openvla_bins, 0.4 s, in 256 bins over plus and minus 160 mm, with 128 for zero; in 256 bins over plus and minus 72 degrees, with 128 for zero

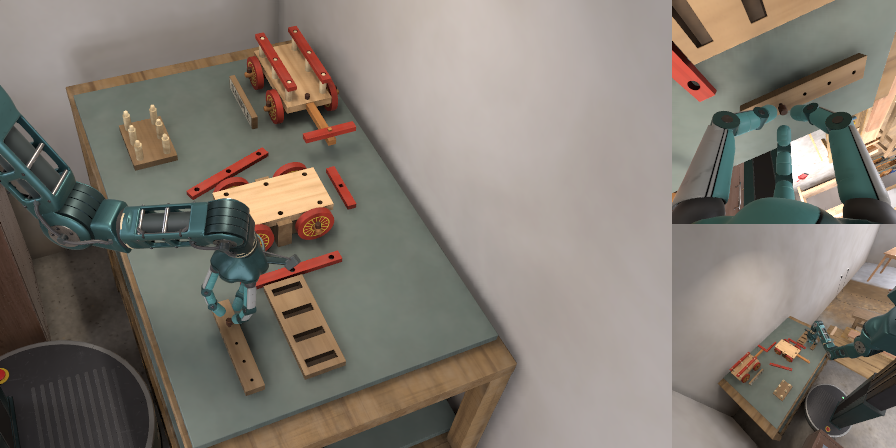R -187 155 1384, -19 81 55, -40 45 -80, 20, tips 0 -19 152, 15 9 152, -16 9 152. Base. Camera 2040, 7 -65 -76

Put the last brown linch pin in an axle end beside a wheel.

127 138 141 128 128 128 35 128 128 128 128 128 128 128 128 128 128 128 128
